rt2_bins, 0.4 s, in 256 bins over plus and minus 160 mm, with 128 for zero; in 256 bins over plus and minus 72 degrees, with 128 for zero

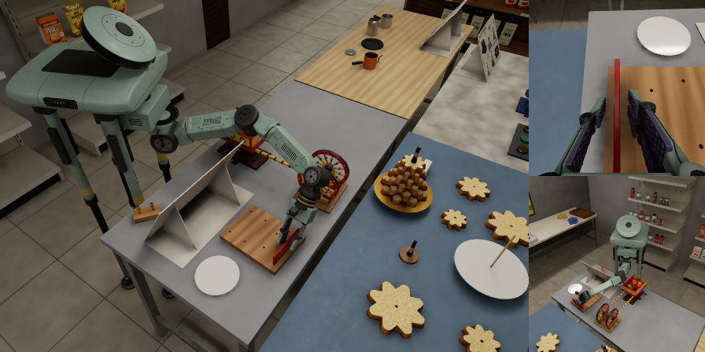R 774 -355 68, -28 -53 -80, -88 47 0, 34. Base. Camera 830 -1123 1140, -13 70 -70, 98 18 0

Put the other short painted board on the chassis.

0 128 128 127 127 128 128 255 128 128 128
